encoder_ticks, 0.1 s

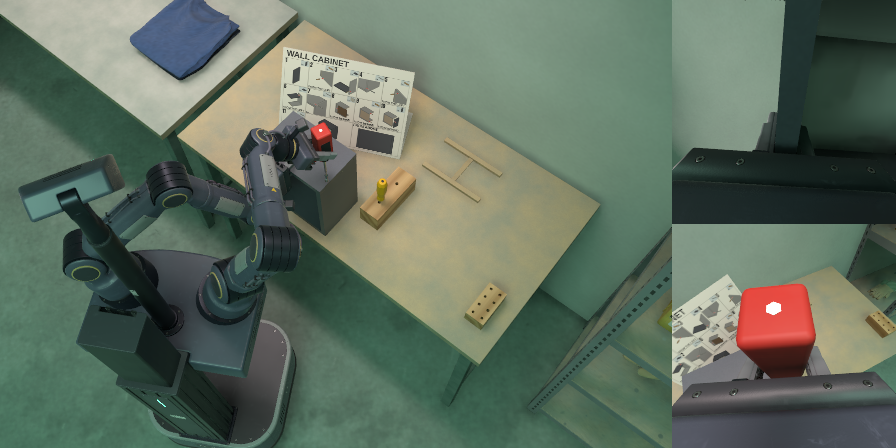R joints -36 -8 -22 118 -77 69 -89, 411 -372 437, 48 -63 -61, -79 -61 0, 42. L joints -66 72 -15 96 33 -62 78, 479 -276 272, 87 -50 0, 0 0 -100, 16. Torso joints 572. Base. Camera -528 -621 1924, 44 11 -89, 17 -98 -4
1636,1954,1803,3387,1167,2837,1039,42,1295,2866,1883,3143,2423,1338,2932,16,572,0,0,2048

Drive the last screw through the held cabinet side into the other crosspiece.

1641,1961,1796,3393,1169,2827,1051,32,1294,2863,1882,3145,2422,1340,2930,0,571,0,0,2048
